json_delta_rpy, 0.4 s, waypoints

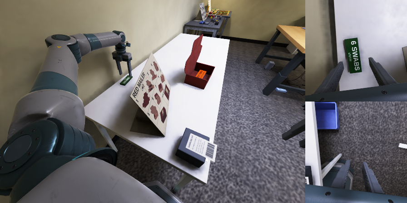R 558 -252 169, 0 0 -100, -1 -100 0, 36. L 617 674 72, -1 0 -100, 27 -96 0, 75. Base. Head 36 45. Camera 121 49 539, 57 41 -71, 59 -81 0

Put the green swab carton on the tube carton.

{"right": {"position": {"x": -0.2, "y": -0.3, "z": 0.0}, "rotation": {"roll": 0.1, "pitch": -0.4, "yaw": 0.0}}, "left": {"position": {"x": -1.2, "y": 4.9, "z": -22.6}, "rotation": {"roll": 0.0, "pitch": -0.3, "yaw": 0.1}}, "base": {"forward": -0.2, "left": 0.5, "turn_left": 0.0}}
